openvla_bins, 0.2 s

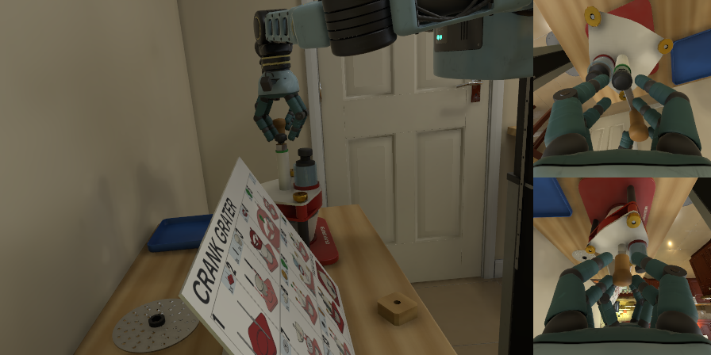R 29 -131 982, 8 96 -28, 99 -10 -4, 23, tips 19 -20 131, 19 20 131, -19 20 131, -19 -20 131. L 36 -97 899, 10 96 27, -94 1 34, 32, tips 19 24 131, 19 -24 131, -19 -24 131, -19 23 131. Base. Camera 414, -10 -96 -27

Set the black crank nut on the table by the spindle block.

128 128 128 128 128 128 53 128 128 128 128 128 128 128 128 128 128 128 128 132 129 124 137 208 151 73 128 128 128 128 128 128 128 128 128 128 128 128 128 128 128
